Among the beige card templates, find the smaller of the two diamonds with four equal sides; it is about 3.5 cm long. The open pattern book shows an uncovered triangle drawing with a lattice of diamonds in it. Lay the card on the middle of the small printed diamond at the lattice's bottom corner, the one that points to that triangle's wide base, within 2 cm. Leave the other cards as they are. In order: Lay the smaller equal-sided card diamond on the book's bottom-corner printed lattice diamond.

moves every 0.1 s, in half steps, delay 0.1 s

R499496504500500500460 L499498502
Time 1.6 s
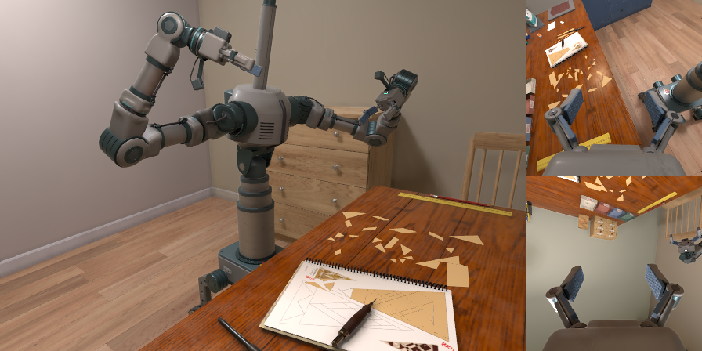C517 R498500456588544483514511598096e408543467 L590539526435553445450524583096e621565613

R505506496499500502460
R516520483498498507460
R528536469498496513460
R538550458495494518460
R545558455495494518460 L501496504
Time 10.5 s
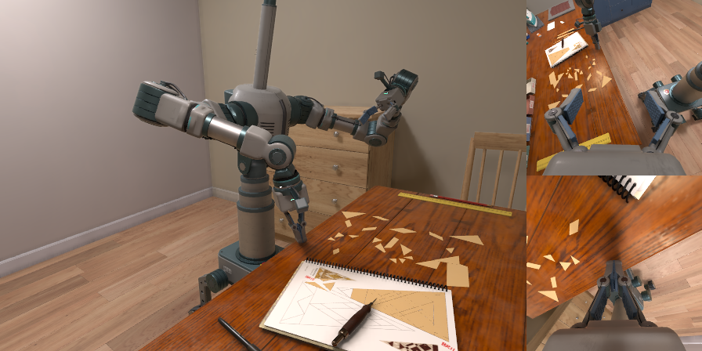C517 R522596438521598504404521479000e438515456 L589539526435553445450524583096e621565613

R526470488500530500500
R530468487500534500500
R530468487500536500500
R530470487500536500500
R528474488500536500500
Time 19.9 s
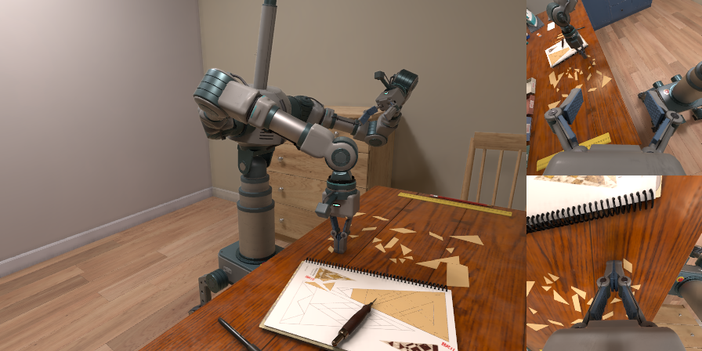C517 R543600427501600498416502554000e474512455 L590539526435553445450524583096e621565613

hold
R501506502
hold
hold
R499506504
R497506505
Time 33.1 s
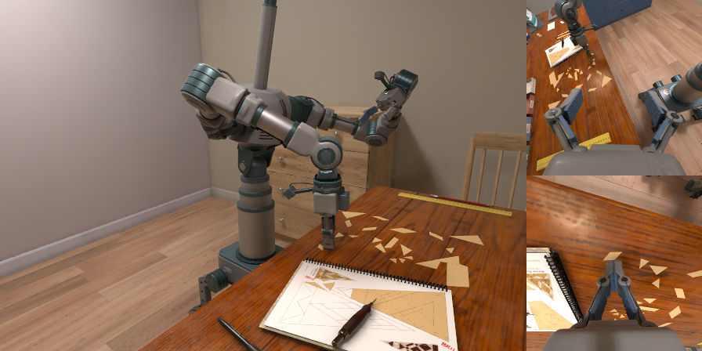C517 R537600432504600499537500593000e466509455 L590539526435553445450524583096e621565613

R485506506501490502500
R484506509501490502500
R482506509502488501500
R481508508502488501500
R481506508501488502500
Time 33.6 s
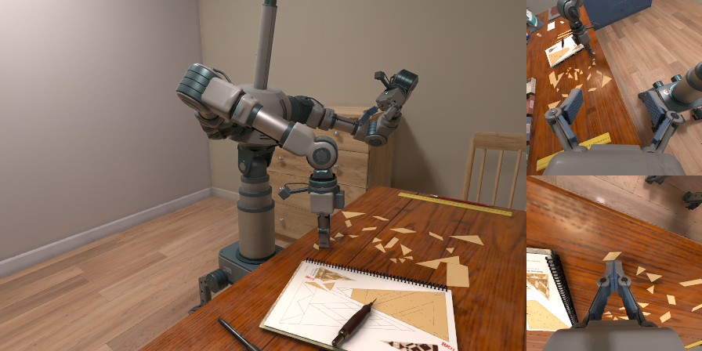C517 R534600434504600500527499596000e463509455 L590539526435553445450524583096e621565613

R479506508501488502500
R481506506502488499500
R481508506502488501500
R481508506501488502500
R481508506501488502500
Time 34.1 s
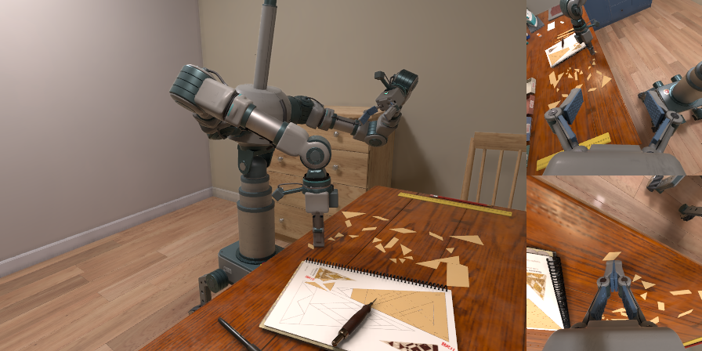C517 R531600435504600500515499599000e459509455 L590539526435553445450524583096e621565613

R481506506502488501500
R480508504502490501500
R482506503501492502500
hold
hold
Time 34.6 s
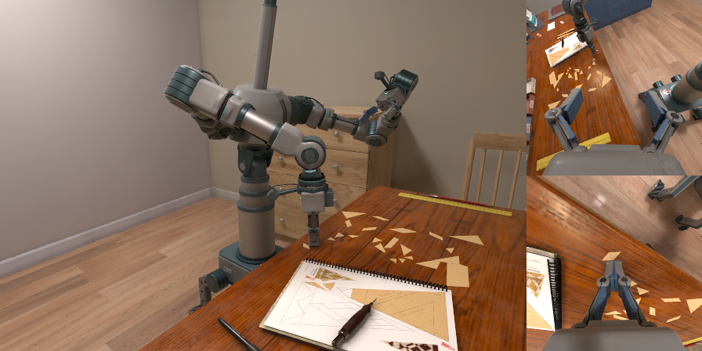C517 R528600436504600500506499600000e456509455 L590539526435553445450524583096e621565613

hold
R490506501502498501500
R488508501502496501500
R486508502501494502500
R484508503501492502500
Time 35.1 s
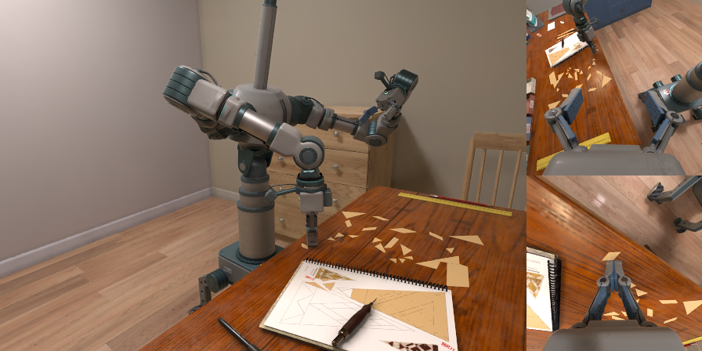C517 R528600436504600501503499600000e456510455 L590539526435553445450524583096e621565613

R482506503501490502500
R482508503501488502500
R482508503502488499500
R480506502502488501500
R478506502501488502500
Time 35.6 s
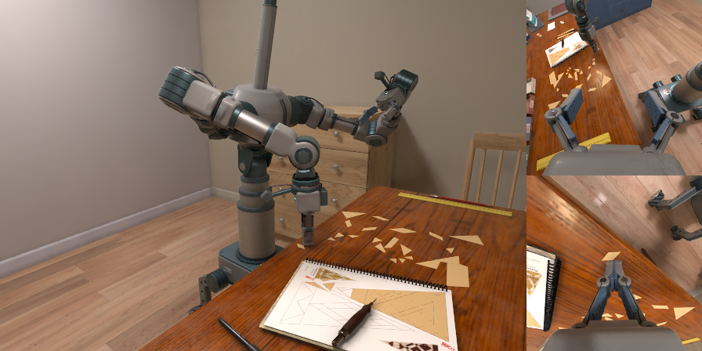C517 R525600436504600502492499600000e452510455 L590539527435553445450524583096e621565613

R480508502501488502500
R480506502502488501500
R479506500502486501500
R479508500501486502500
R481508499501488502500
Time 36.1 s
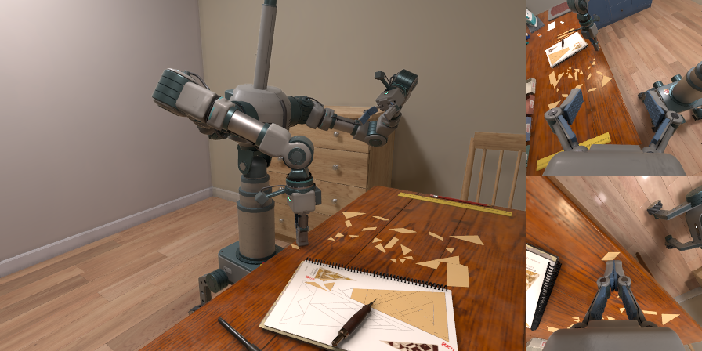C517 R521600436503600502480499598000e449511455 L590539526435553445450524583096e621565613

R481508499501490502500
R481508499501490502500
hold
R487508500502496501500
R487508500
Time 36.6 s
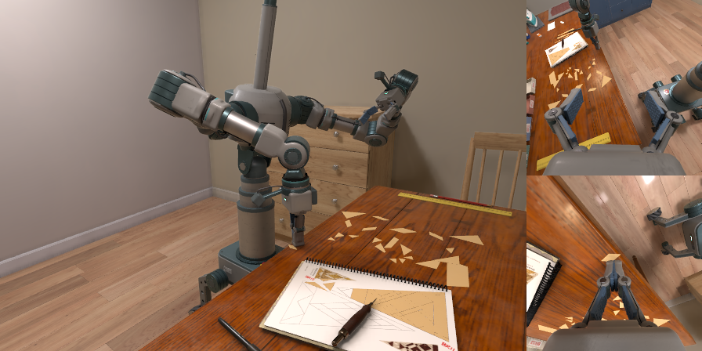C517 R519600436503600502472499596000e447512455 L590539527435553445450524583096e621565613

R489508499501498502500
hold
R492508500
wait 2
R487506500
R485506498
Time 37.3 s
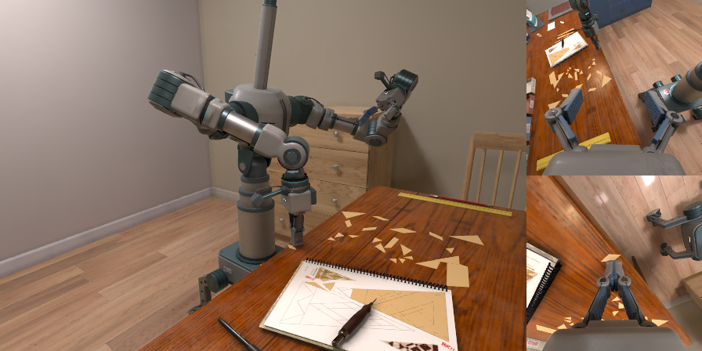C517 R519600436503600502471499596000e446512455 L590539527435553445450524583096e621565613

R485506498
R485506498
R485506498
R485506498
R485506500
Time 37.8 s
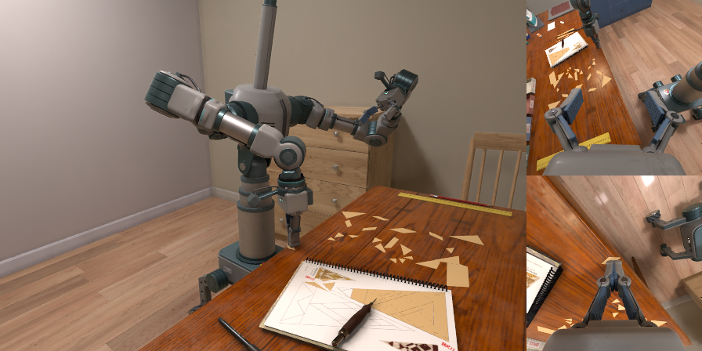C517 R516600436503600502471499596000e444512455 L590539526435553445450524583096e621565613

hold
hold
hold
R494500502
R498494501
R508490500500506500500
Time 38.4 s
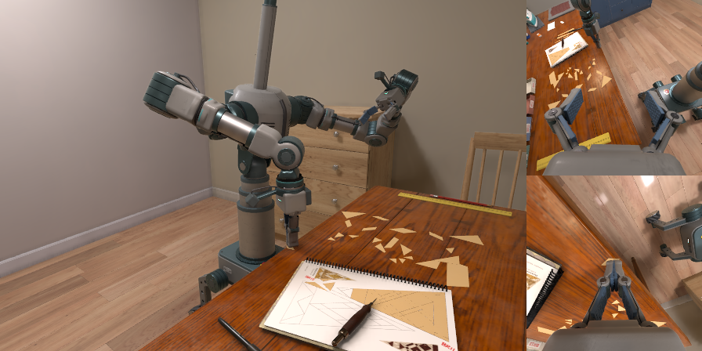C517 R516600436502600503471498596000e444512455 L590539526435553445450524583096e621565613

R516486497500514500500
R518492497500516500500
R518500497500514500500
R510500499
R502498501
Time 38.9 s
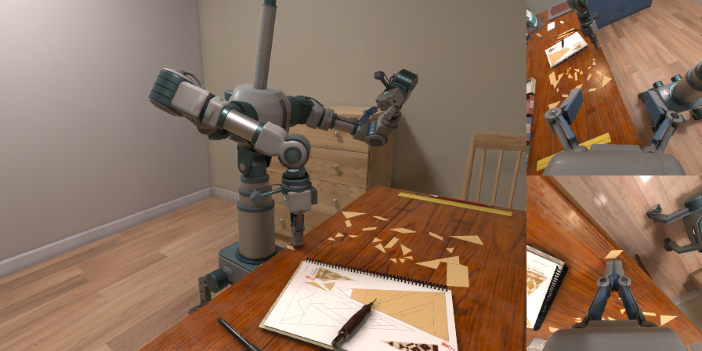C517 R520599434502600502482498598000e448510455 L590539526435553445450524583096e621565613

hold
hold
R499500502
R501502502
R501504502
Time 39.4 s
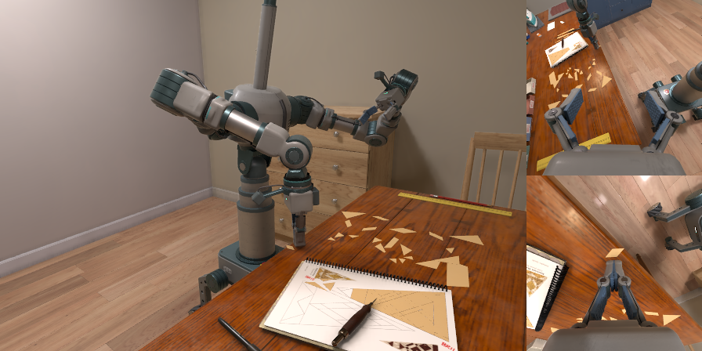C517 R520599434502600502482498598000e449511455 L590539526435553445450524583096e621565613

R499502502
R497502503
R494504502
hold
R492504500
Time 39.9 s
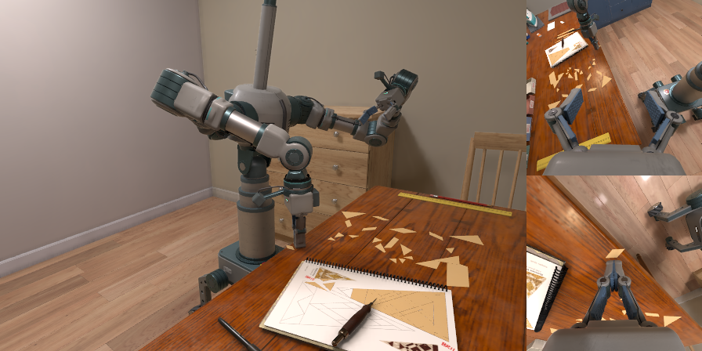C517 R520600434503600502482499598000e449511455 L590539526435553445450524583096e621565613

R488504501
R488504501
R488504501
R487504500
hold
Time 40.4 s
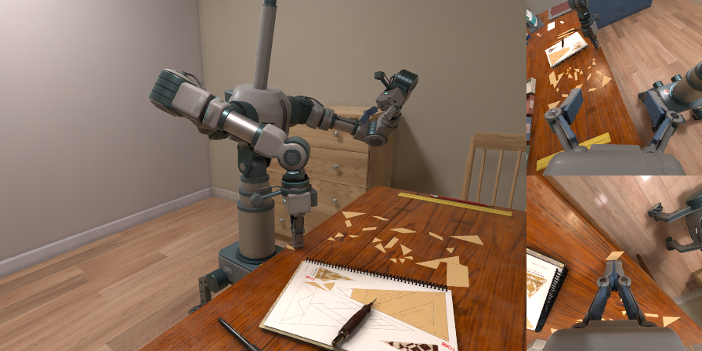C517 R519600434503600502482499598000e447511455 L590539526435553445450524583096e621565613

R489504499
R489504499
R490504501
hold
hold
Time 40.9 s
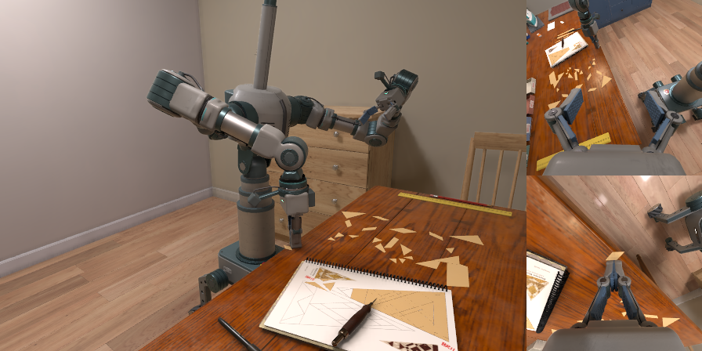C517 R518600434503600502482499598000e446511455 L590539526435553445450524583096e621565613

hold
R499498502
R501492502500500500500
R501486502498496492500
R497484503497490484500
R493484504496482478500
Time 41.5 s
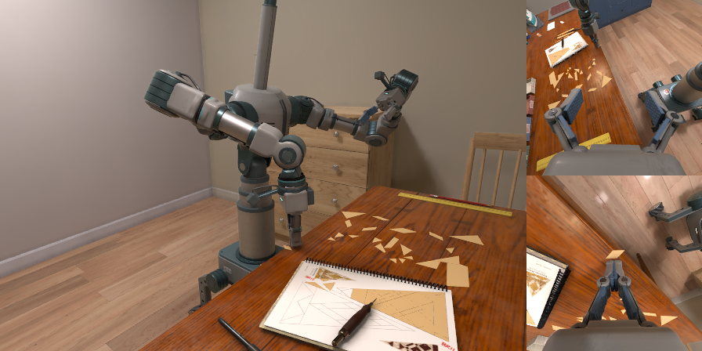C517 R517598434509600501479501598000e442512456 L590539526435553445450524583096e621565613

R489484505493478475500
R487486506490478472500
R486488508490480472500
R486490508490480472500
R484492509488480472500
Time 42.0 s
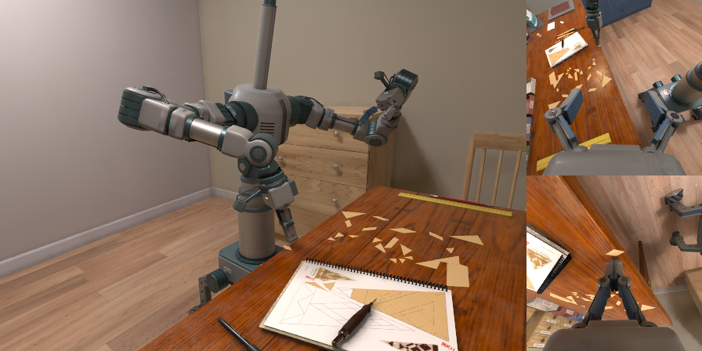C517 R514595435534594497461517591000e421523460 L590539526435553445450524583096e621565613

R484494509486480473500
R482494509484482473500
R482496509481484472500
R482498509481484472500e448580544
R483500511480486475500e458572548
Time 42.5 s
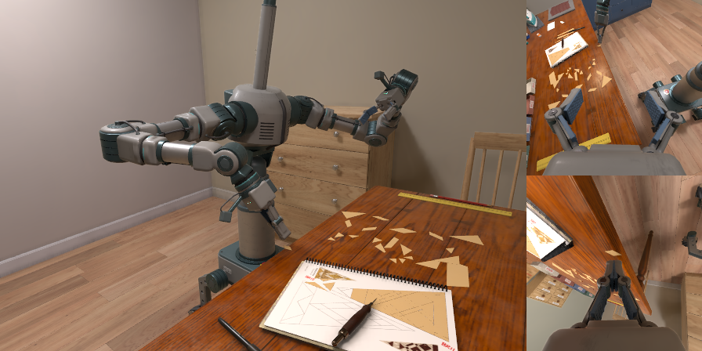C517 R510595437559580491455542579000e403546472 L589539526435553445450524583096e621565613

R483502511478488475500e460578556
R486500510478488473500e468572555
R486504510476490474500e471566558
R486504508474494474500e476560561
R488504508474496474522
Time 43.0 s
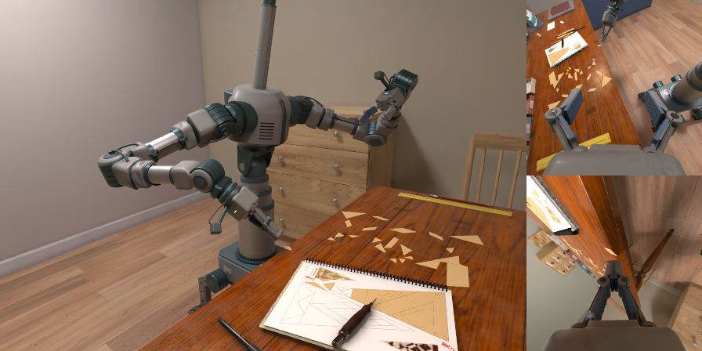C517 R506596439578560482461569562000e394566489 L590539526435553445450524583096e621565613

R490506509472500477500
R492508509471502479500
R493508506471504479500
R495508506469506480500
R497508505470510482500
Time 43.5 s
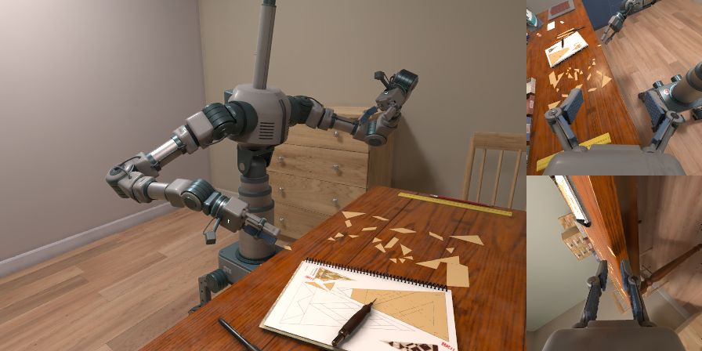C517 R504599441587536466479589540022e391580506 L590539526435553445450524583096e621565613

R499506504470512484500
R501506504468512484500
R501508504469516486500
R502508501469518488500
R504508501472518489500
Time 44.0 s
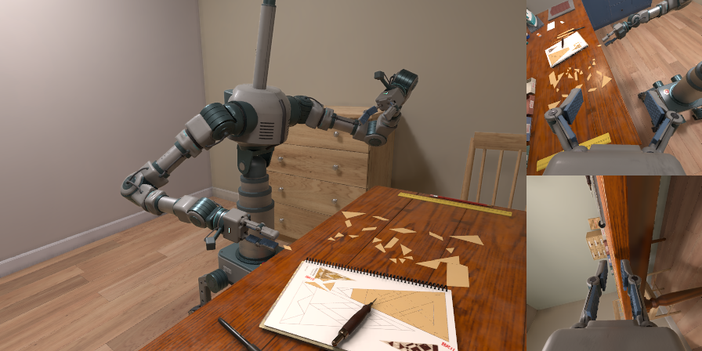C517 R504602441584511447496599513022e396594520 L589539526435553445450524583096e621565613

R504506501477516494500
R505504503482514497500
R502500501489508497500
R501498502
hold
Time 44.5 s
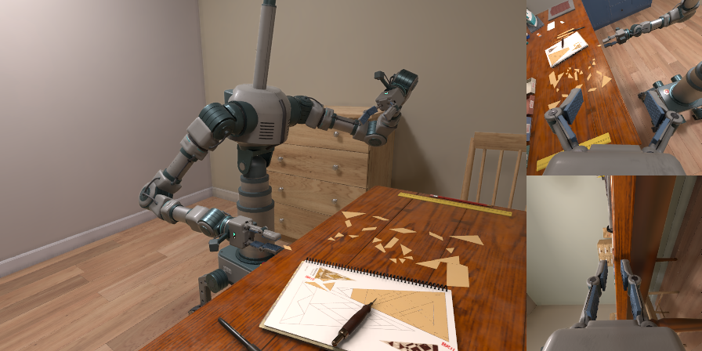C517 R505603441579499439501600499022e403602528 L590539526435553445450524583096e621565613

hold
hold
R504496499
R507494496
R507494494
R507494494
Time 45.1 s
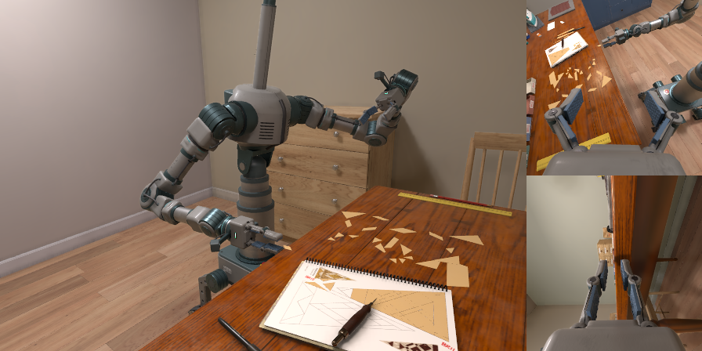C517 R507603440579499439501600500022e405603527 L590539526435553445450524583096e621565613

R507494496
R507496496
R507496496
R509496495
R509498495
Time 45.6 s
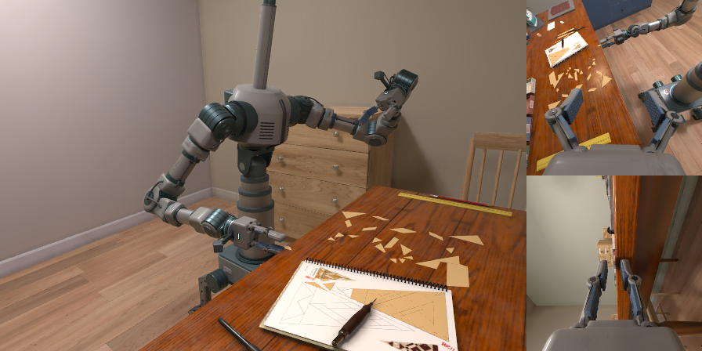C517 R509603438579499439501600500022e408606526 L590539526435553445450524583096e621565613

R507498496
R507496494
R499496502
hold
R500498500
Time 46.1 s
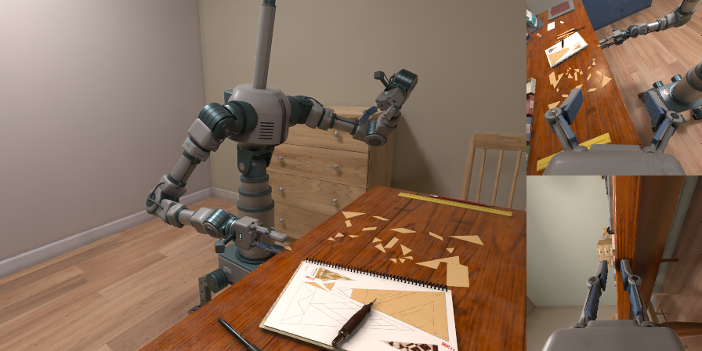C517 R510603437579500439500600500022e409607526 L590539526435553445450524583096e621565613

hold
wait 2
R498496501
R499496502500500500478
R499496502
hold
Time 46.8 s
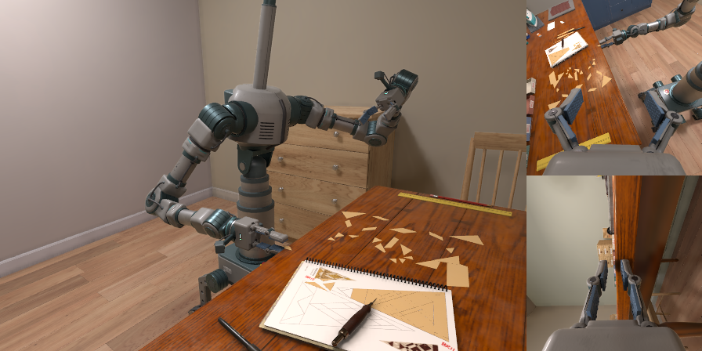C517 R510603437579500439500600500014e409607526 L590539526435553445450524583096e621565613

hold
hold
hold
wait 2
R498482501503500503500
R498466499504500507500
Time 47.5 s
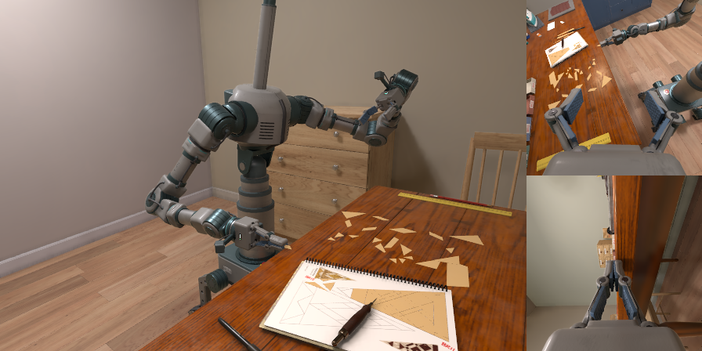C517 R509602437579500439500600500000e410607527 L590539526435553445450524583096e621565613

R499452490507500510500
R503442474510500514500
R509444447513500517500
R515452425516502518500
R518464411517502522500
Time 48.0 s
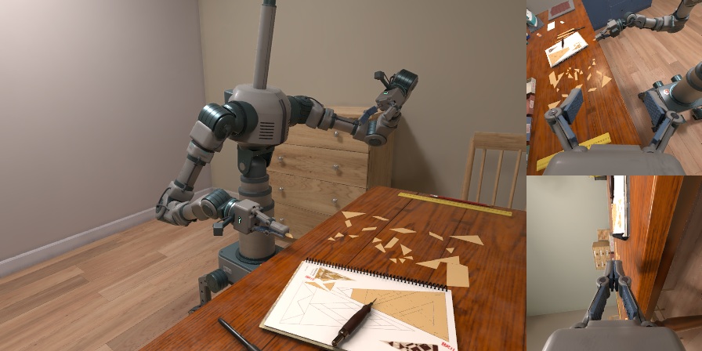C517 R511589428578516440488599510000e421612513 L590539526435553445450524583096e621565613

R519474407517500522500
R520482405517500522500
R517490403517502522500
R517498408517502522500
R518502413516500520500e546444414
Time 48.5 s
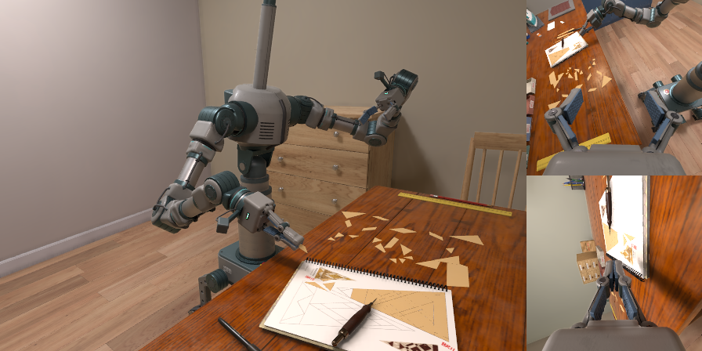C517 R516585402572541444468591525000e429597481 L590539526435553445450524583096e621565613

R515504425514500519500e549452432
R512508436511500516500
R510512449508500514500
R510514462507500510500
R509512472507500508500
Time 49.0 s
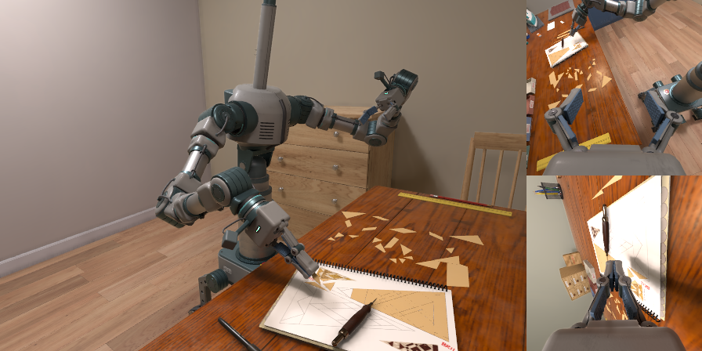C517 R520588382564558450454581536000e440586467 L589539526435553445450524583096e621565613

R508510483504500505500
R503504495
R501500502
hold
hold
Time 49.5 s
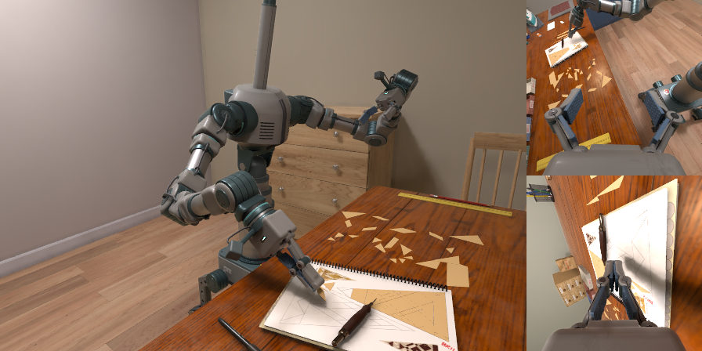C517 R521590379562561451452579538000e443585466 L590539526435553445450524583096e621565613

hold
hold
hold
R501496502
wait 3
R499498504
R499502502
R499504502
R499506502501500502500
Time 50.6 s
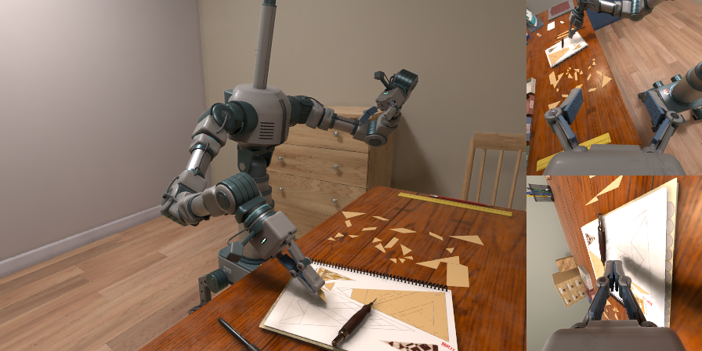C517 R521592379562561451452579538000e443585466 L590539526435553445450524583096e621565613

R497508503
R497506503
R499506502
R499506502
R499504504
